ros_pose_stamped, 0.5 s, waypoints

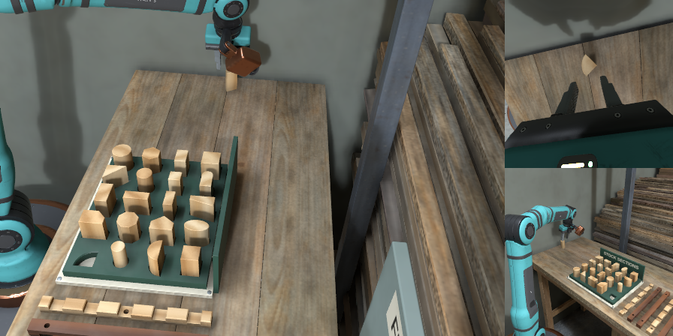R 621 327 96, 0 29 -96, 100 -2 -1, 42. Camera 695 -863 791, 0 75 -67, 100 3 4
pose: {position: {x: 0.6211, y: 0.3271, z: 0.0962}, orientation: {x: -0.706, y: -0.693, z: -0.102, w: 0.103}}
gripper: {position: 0.0418}

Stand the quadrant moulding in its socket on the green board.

pose: {position: {x: 0.6271, y: 0.3633, z: 0.0831}, orientation: {x: -0.765, y: -0.627, z: -0.115, w: 0.094}}
